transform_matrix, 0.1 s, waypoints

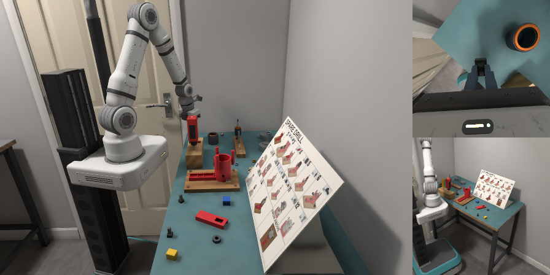R 222 381 78, 7 15 -99, 91 -41 0, 13. Camera 667 -790 564, -28 88 -39, 96 28 -5
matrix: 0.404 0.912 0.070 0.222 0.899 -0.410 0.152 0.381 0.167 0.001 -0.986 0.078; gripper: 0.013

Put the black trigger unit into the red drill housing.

matrix: 0.478 0.875 0.082 0.249 0.862 -0.485 0.147 0.358 0.168 0.000 -0.986 0.158; gripper: 0.007
